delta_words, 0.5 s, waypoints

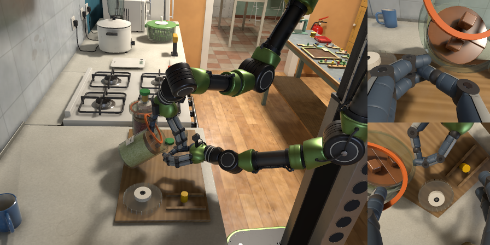R -26 570 832, 6 100 2, 74 -3 -67, 125, tips 0 -69 148, 12 74 146, -12 73 146. L -23 683 870, -99 16 -5, -5 1 100, 0, tips 0 -7 138, 12 -5 143, -12 -5 143. Base. Camera 774, 3 53 85, 100 -6 0

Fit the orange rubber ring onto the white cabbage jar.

R left 6 down 1 away 2 tipaway 0 open 1t500492497i500500500m500499500 L down 1 tipaway 0t500482487i500517491m500517491 B500500500
